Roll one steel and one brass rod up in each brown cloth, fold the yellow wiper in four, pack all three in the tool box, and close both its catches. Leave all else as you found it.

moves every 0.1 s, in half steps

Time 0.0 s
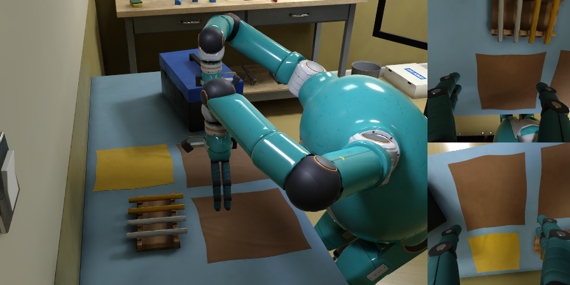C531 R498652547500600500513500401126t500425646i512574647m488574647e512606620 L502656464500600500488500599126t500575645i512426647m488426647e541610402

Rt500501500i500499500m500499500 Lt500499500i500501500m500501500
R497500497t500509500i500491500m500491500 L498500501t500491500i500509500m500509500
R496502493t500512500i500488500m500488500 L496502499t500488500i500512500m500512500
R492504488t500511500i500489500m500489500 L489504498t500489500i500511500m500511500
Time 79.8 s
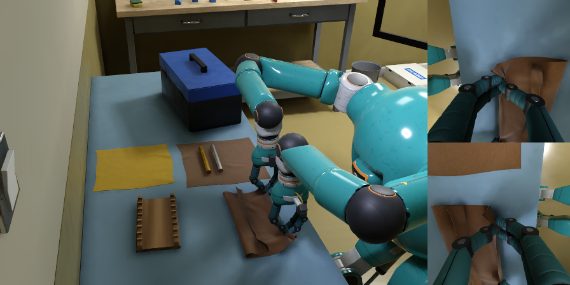C531 R538687504504600500598496519000t500492645i512502647m488503646e527627578 L546688463504600501402504481000t500507645i512498647m488498646e566618392

R488472500503500496500 L490472498501500494500
R486472499501500494500 L486474497
R484474499501500494500 L484476497499500496500
R482476499501500494500 L482476497499500494500
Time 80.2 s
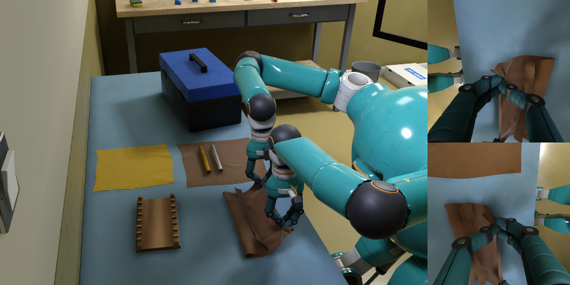C531 R535682504508600501598492519000t500492645i512502647m488503646e528624578 L543683462507600501402508481000t500507645i512498647m488498646e566616392

R480478496501500496500 L481476494501500494500
R478478496501500496500 L479478494501500496500
R478478496501500496500 L479478494501500496500
R478478496501500496500 L478478496501500496500e498486508
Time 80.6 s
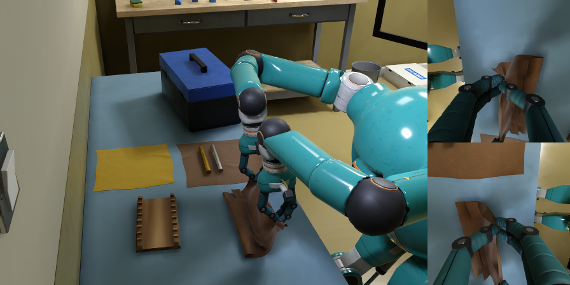C531 R530676503511599502597488519000t500492645i512502647m488503646e527623576 L538677461512599502402512481000t500507645i512498647m488498646e566615393

R478480498501500494500 L478480496501500494500e499488506
R476482497501500494500 L476484495
R474486495 L474488495501500496500
R472488495503500496500 L473486493501500496500
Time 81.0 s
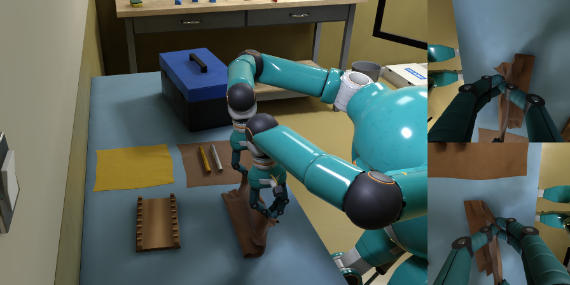C531 R526673502515599502597485519000t500492645i512502647m488503646e527622574 L534674461515599503403515481000t500507645i512498647m488498646e565614395

R472492495501500496500 L473490493501500496500
R474492497501500496500e498496487 L474492495501500496500
R474492497501500496500e500490490 L476494495501500496500
R478492496e498496487 L479492494499500496500
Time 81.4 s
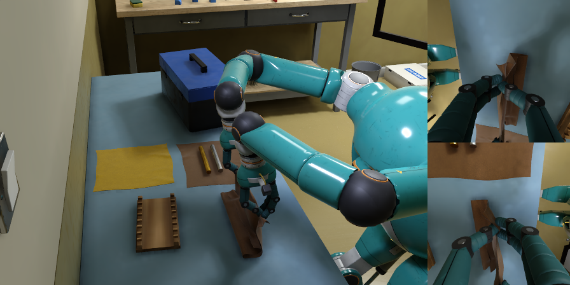C531 R519670501518598503596481519000t500492645i512502647m488503646e527621571 L528671459518598504404519481000t500507645i512498647m488498646e563614397

R482494497500500498500e498500489 L481494494
R484498499 L484498497500500498500
R486496499500502498500 L486496497
R490498498 L489498496500500498500
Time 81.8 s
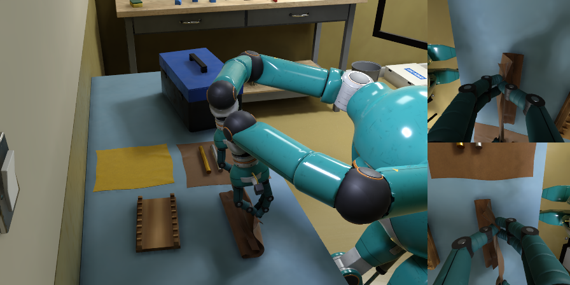C531 R516670500520598504596480519000t500492645i512502647m488503646e526621569 L524671459520598504404520482000t500507645i512498647m488498646e562614399

R492498499 L493498497
R494498499 L496498499
hold
hold
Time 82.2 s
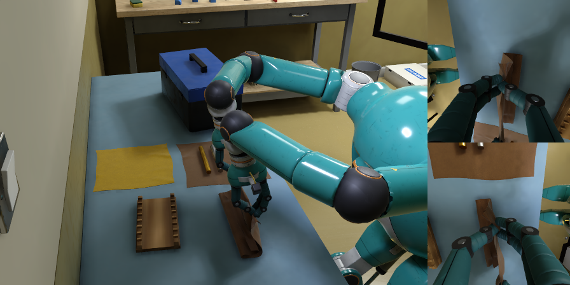C531 R515669500520598504596480519000t500492645i512502647m488503646e526621568 L524670459520598504404521482000t500507645i512498647m488498646e561614400

hold
R500500502
hold
hold
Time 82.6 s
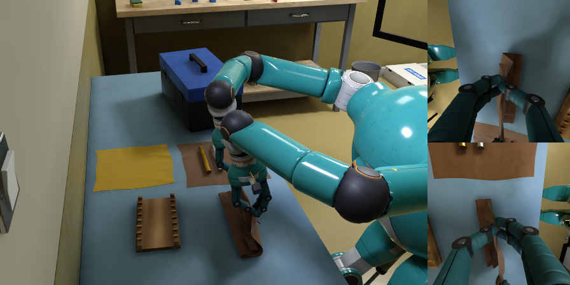C531 R515669500520598504596480519000t500492645i512502647m488503646e526621568 L524670459520598504404521482000t500507645i512498647m488498646e561614400

hold
hold
hold
R500500500500500498500 L498500498
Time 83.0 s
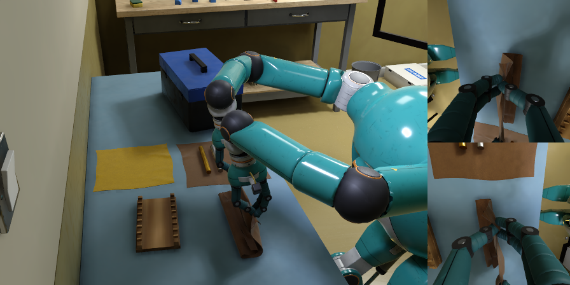C531 R515669500520598504596480519000t500492645i512502647m488503646e526621568 L524670459520598504404521482000t500507645i512498647m488498646e561614400

R498502500 L496502497
R494502499 L494502497
R490502500500500498500 L490504498500500498500
R486504499 L486504497
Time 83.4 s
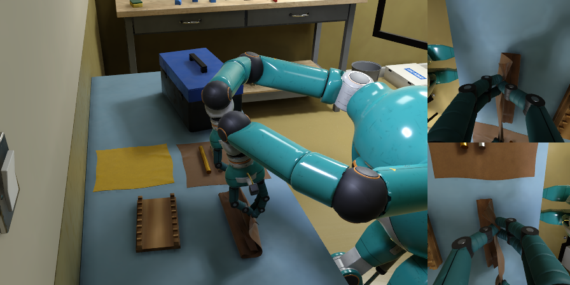C531 R514670500522598504596478519000t500492645i512502647m488503646e526622567 L522671458521598505404521482000t500507645i512498647m488498646e561615400

R482506499501500496500 L483506495499498496500
R478506496 L479506494499500496500
R474506495503500496500 L475506493501500496500
R472508497503500496500 L471506492501500496500
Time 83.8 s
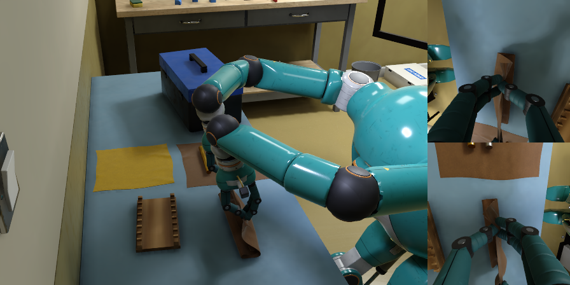C531 R509671499524597505595475519000t500492645i512502647m488503646e525623564 L517672457524597505405524481000t500507645i512498647m488498646e559616403

R472508495501500496500 L471508494501500494500
R472510497501500494500 L472510495501500494500
R474512497501500494500 L472512495501500496500
R476516495501500494500 L475514493501500496500
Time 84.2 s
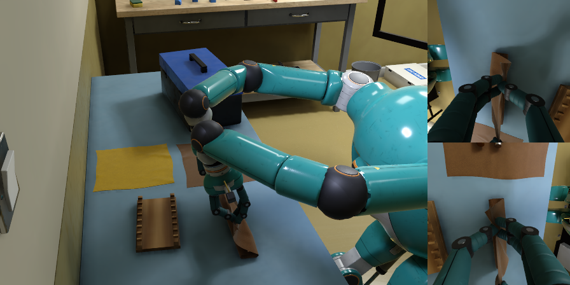C531 R504673498528596505594471519000t500492645i512502647m488503646e525625559 L511674456528596505406528482000t500507645i512498647m488498646e556619407

R476520497501500494500 L477518494501500494500
R478522498501500494500 L476520495501500494500
R478522498501500494500 L476520495501500494500
R480520498503500494500 L479520494501500494500
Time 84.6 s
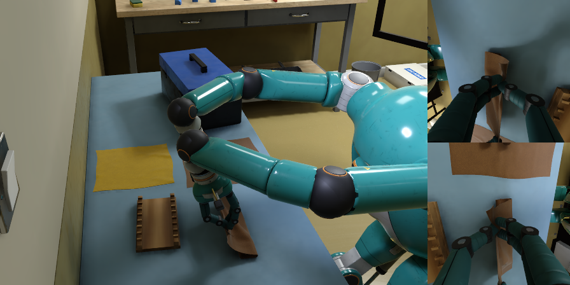C531 R499677497533594506592466518000t500492645i512502647m488503646e524628553 L507678455533594507407533482000t500507645i512498647m488498646e553622412

R482522497503500494500 L481524494499500494500
R482524497501500496500 L483526495499500494500
R484526499501500496500 L484526497501500496500
R488526500501500496500 L486526497501500496500
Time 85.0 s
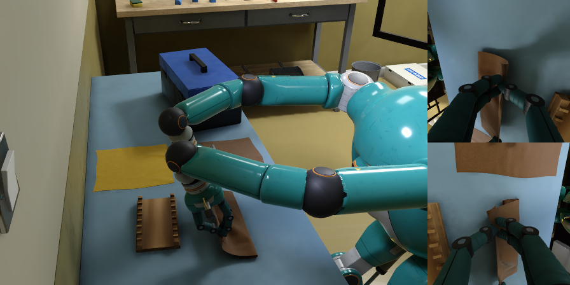C531 R496682496537593507591462518000t500492645i512502647m488503646e524632547 L503683455536593507409537482000t500507645i512498647m488498646e550626418

R492524498 L491524496501500496500
R492522499500500498500 L491522496
R492518500500500498500 L492518498500500498500
R494516501 L492516498
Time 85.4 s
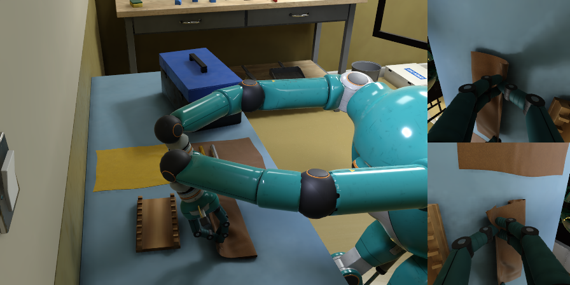C531 R494687496539592507590460518000t500492645i512502647m488503646e525635544 L502688454539592508410540483000t500507645i512498647m488498646e548630421

R494514501500500498500 L494514499500500498500
R494512499 L496512497
R498508500 L496508497
R498504502 L498504500
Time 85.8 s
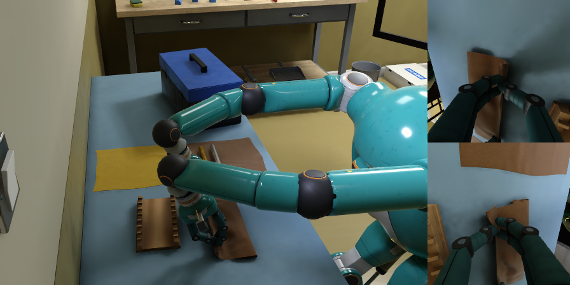C531 R494689495540591508590460518000t500492645i512502647m488503646e525636542 L501690454540591508410540483000t500507645i512498647m488498646e548632423

R498502502 L500502500
hold
hold
hold
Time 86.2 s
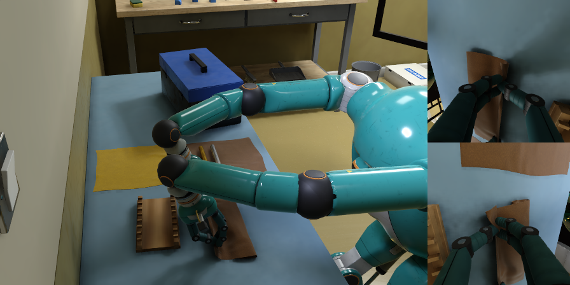C531 R493689495540592508590460518000t500492645i512502647m488503646e525636542 L501690454539592508410540483000t500507645i512498647m488498646e548632423

hold
hold
hold
hold
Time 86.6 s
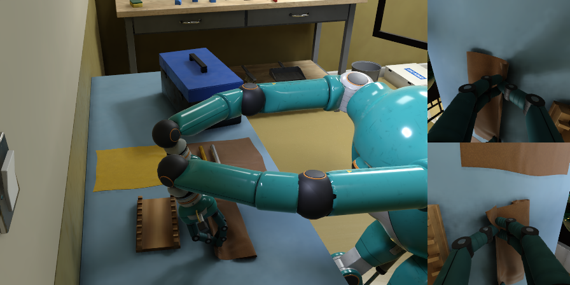C531 R493689495540592508590460518000t500492645i512502647m488503646e525636542 L501690454539592508410540483000t500507645i512498647m488498646e548632423

hold
hold
hold
L496500499
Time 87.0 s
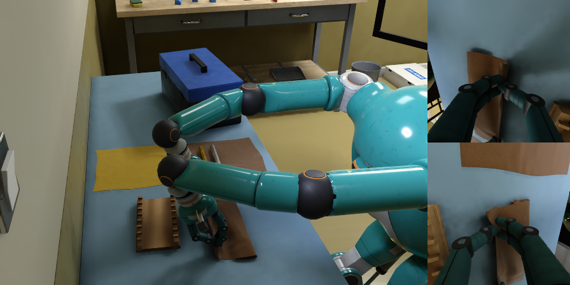C531 R493689495540592508590460518000t500492645i512502647m488503646e525636542 L501690454539592508410540483000t500507645i512498647m488498646e548632423

R500500502500502502500 L492502498498500502500
R498502502499502506500e495490513 L490502498497500506500
R498502502499500506500 L490502498499500506500
R498500500499500506500 L493502497499500506500
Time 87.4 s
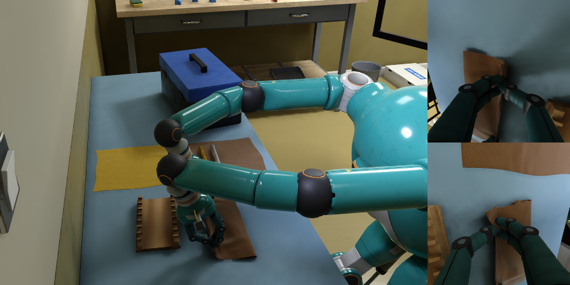C531 R493690496537593507591462518000t500492645i512502647m488503646e525635544 L499691454537593507409538482000t500507645i512498647m488498646e548632424

L494502497
R500500502500500502500 L496500497
hold
hold
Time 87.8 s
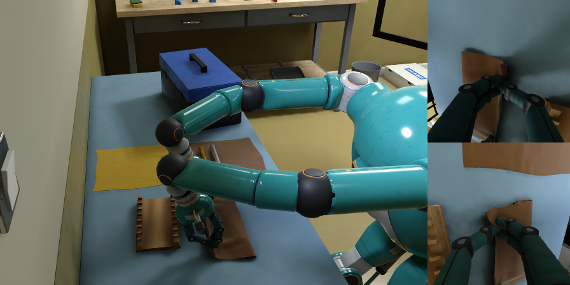C531 R493690496535593507591464518000t500492645i512502647m488503646e525635545 L498691454536593507408536482000t500507645i512498647m488498646e548632424

R500498500
hold
hold
hold
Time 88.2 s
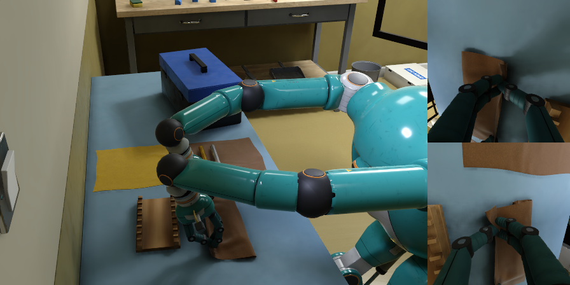C531 R493690495535593507591464518000t500492645i512502647m488503646e525635545 L498691454536593507408536482000t500507645i512498647m488498646e548632424

R498498500499500504500i500482491m500486493 L498500498499498504500
R496498499498500508500t500514492i500490494m500493495 L496498497498498508500t500489493i500507495m500506496
R494496499498500510500t500498498i500506498m500507499 L496496497498500510500t500511499i500485499m500485500
R494496501498500512500t500486500i500519499m500518500 L494498499498500512500t500528500i500474500m500469500
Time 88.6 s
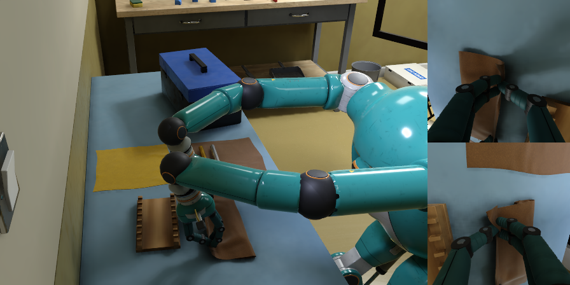C531 R492689495530595506593469519000t500492644i512505646m488506645e524634547 L497691453530595506407531482000t500510644i512493645m488492646e548630421

R494496501498500512500t500482501i500521500m500520501 L494498499498500512500t500532501i500466501m500469501
R494496497498500512500t500484502i500518501 L494496499498500512500t500522501i500475501m500476501
R494496497498500510500t500493501i500508501m500507501 L494496499498500510500i500487500m500489500
R496498499499500506500 L496498499499500506500t500502500m500496500
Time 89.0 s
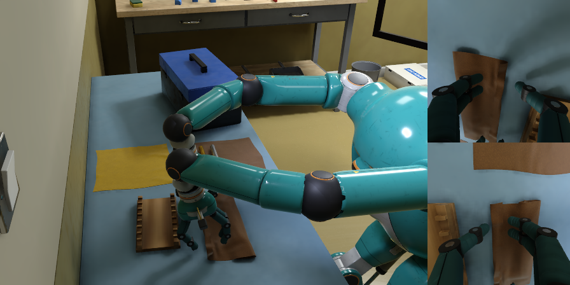C531 R491689495523597505595477519031t500475646i512524647m488523646e524633550 L496690453523597504405523481056t500537645i512465647m488464647e550628418

hold
Rt500501500i500499500
hold
hold
R500492500500500502500 L502494500500500502500
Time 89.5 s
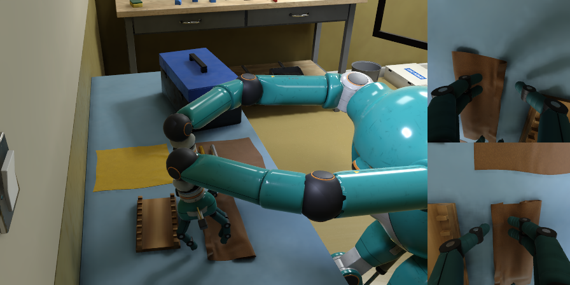C531 R490689495522597505595477519030t500476646i512523647m488524647e524633551 L496690453522597504404523481056t500537645i512464647m488464647e550628417

R502484500499500506500 L504486501499500504500
R504474501497500507500 L508472502498500508500
R506466503498500508500 L511464504498500510500
R506462509498500510500 L516462511498500510500
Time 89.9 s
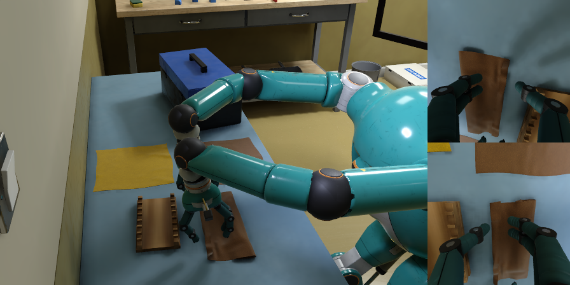C531 R491683496517599503597483519030t500476646i512523647m488524647e524629554 L497684454516599503403517481056t500537645i512464647m488464647e552624413

R507466518498500510500 L519466520498500510500
R506474532498500508500 L524476533498500510500
R506484544498500508500e506484556 L529488542498500510500
R507492550499500506500e509484561 L532494547498500508500e504480501
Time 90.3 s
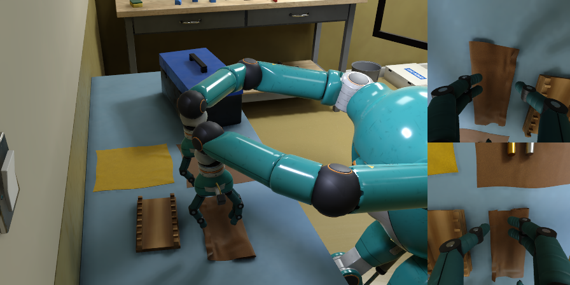C531 R492678503510600502598490519030t500476646i512523647m488524647e525626564 L503680461509600501402509481056t500537645i512464647m488464647e554620411

R506494552499500506500 L532494547498500508500
R506492552499500506500 L530494546498500508500
R506494552499500506500 L530500544499500506500
R505492548499500506500 L527504542499500506500
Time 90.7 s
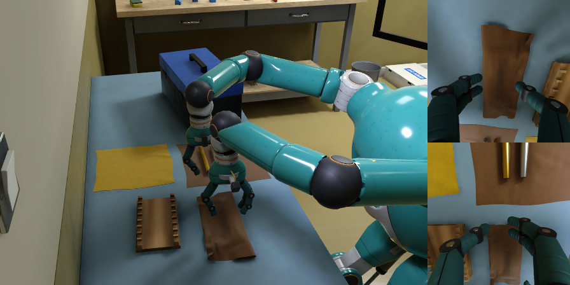C531 R494676514505600501598495519030t500476646i512523647m488524647e527624577 L509679471503600500402503481056t500537645i512464647m488464647e554616412

R506494544499500504500 L521512539
R505496538499500504500 L517518530
R505496529 L512518523
R502496521500500502500 L507514516
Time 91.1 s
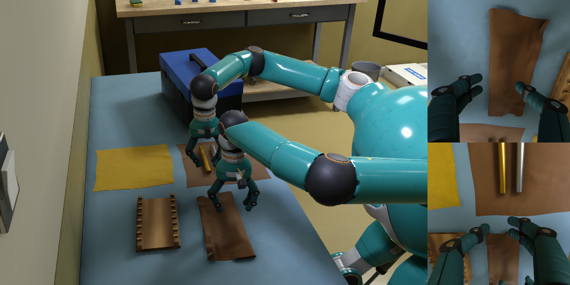C531 R495675522502600500598498519030t500476646i512523647m488524647e530623585 L512682477502600500402502481056t500537645i512464647m488464647e553617414

R502498513 L504510511
R501500506
hold
hold
L500504500
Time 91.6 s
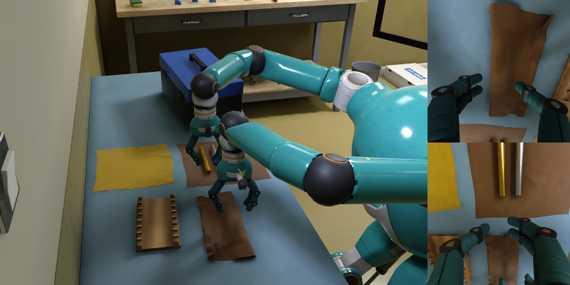C531 R495675523502600500598498519030t500476646i512523647m488524647e531623587 L513683478502600500402502481056t500537645i512464647m488464647e552617415

L500508500
L500514498
L500520498
L500522498
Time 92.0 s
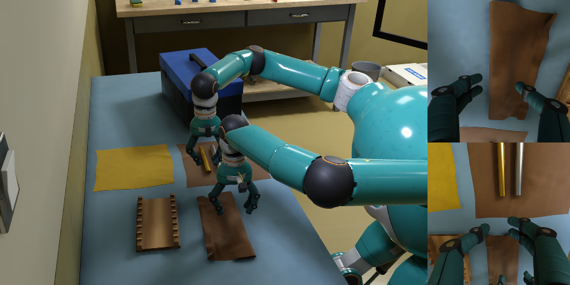C531 R495675523502600500598498519030t500476646i512523647m488524647e531623587 L513686478502600500402502481056t500537645i512464647m488464647e552619415

L500522500
L500522500
L500522500500502500500
L498520498
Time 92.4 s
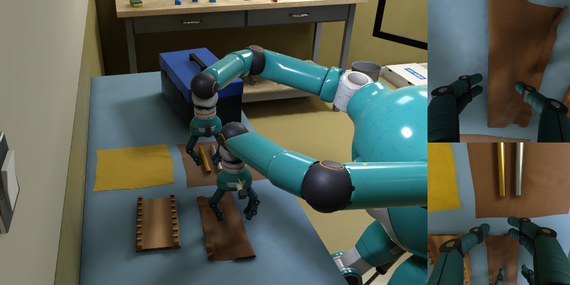C531 R495675523502600500598498519030t500476646i512523647m488524647e531623587 L513690478502600500402502481056t500537645i512464647m488464647e552621415

L498518498
L500512500
L500508500
L500504500
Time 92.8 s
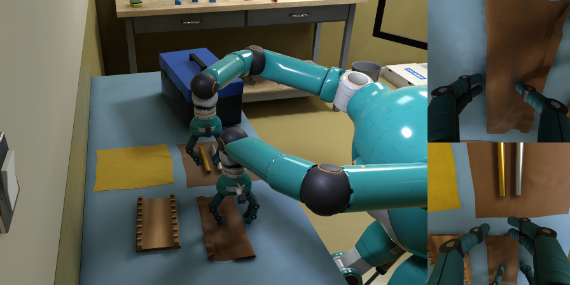C531 R495675523502600500598498519030t500476646i512523647m488524647e531623587 L513693477502600500402502482056t500537645i512464647m488464647e551623415

hold
hold
Lt500495500i500505500m500505500
hold
Lt500495500i500505500m500505500
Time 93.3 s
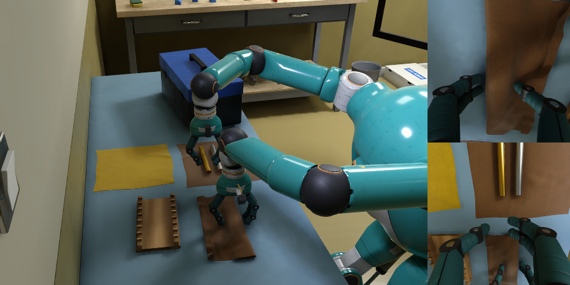C531 R495675523502600500598498519030t500476646i512523647m488524647e531623587 L513694477502600500402502482050t500534645i512467647m488467647e551623415

Lt500495500i500505500m500505500
Lt500495500i500506500m500505500
Lt500495500m500505500
Lt500495500i500506500m500506500
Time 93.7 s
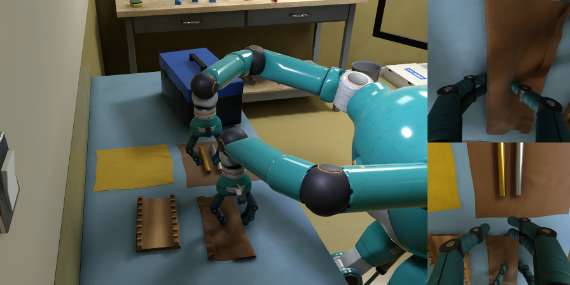C531 R495675523502600500598498519030t500476646i512523647m488524647e531623587 L513694477502600500402502482039t500529645i512473647m488472647e551623415

Lt500495500i500506500m500506500
Lt500495500i500506500m500506500
Lt500495500i500506500m500506500
Lt500495500i500506500m500506500
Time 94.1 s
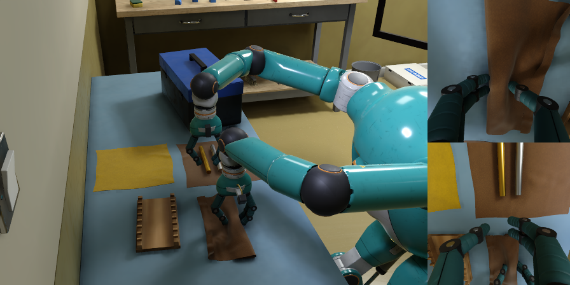C531 R495675523502600500598498519030t500476646i512523647m488524647e531623587 L513693477502600500402502482031t500525646i512477647m488477647e551623415

Lt500499499i500507499m500507499
Lt500499499i500508499m500508499
Lt500496499i500504499m500504499
Lt500490497i500507497m500507497
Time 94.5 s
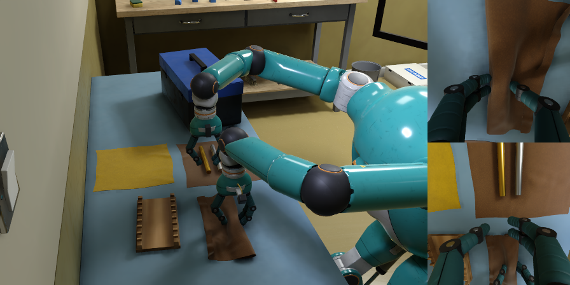C531 R495675523502600500598498519030t500476646i512523647m488524647e531623587 L513693477502600500402502482031t500527646i512479648m488479648e551623415

Lt500483495i500511496m500511496
Lt500480494i500514495m500514495
hold
hold
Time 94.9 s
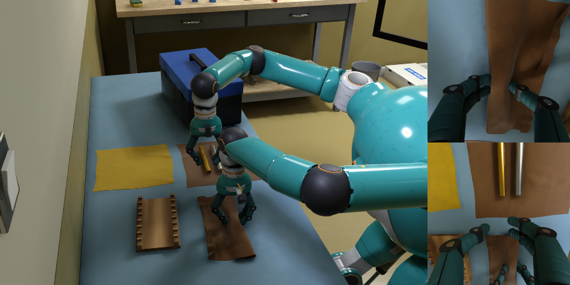C531 R495675523502600500598498519030t500476646i512523647m488524647e531623587 L513693477502600500402502482029t500525646i512479647m488479647e551623415

L500504500500500500500
Lt500484495i500513496m500512496
Lt500490497i500508498m500507498
Lt500494499i500505499m500504499
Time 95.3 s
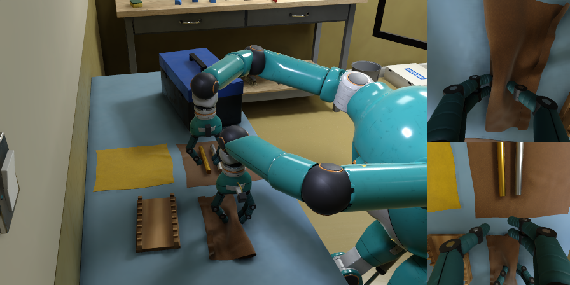C531 R495675523502600500598498519030t500476646i512523647m488524647e531623587 L512692478501600500402501481025t500523645i512480647m488481646e551622415

hold
hold
hold
L502512498
